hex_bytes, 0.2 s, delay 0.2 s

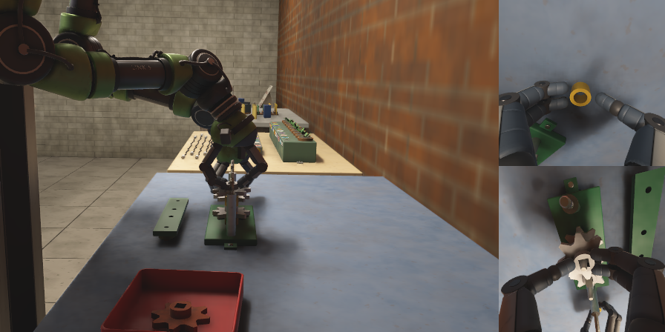R -28 231 986, 0 100 0, -100 0 8, 19, tips 0 -17 129, 12 19 131, -12 19 130. L -35 311 1240, 0 100 0, 80 0 59, 35, tips 0 27 129, 12 -26 131, -12 -25 130. Base. Camera 320, 0 18 98, 100 -2 0

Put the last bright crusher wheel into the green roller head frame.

800800800800800800F8E8007EF8118007FE7F8800800800800800800800800800BCB8007EB80880081A80180081A801800800800
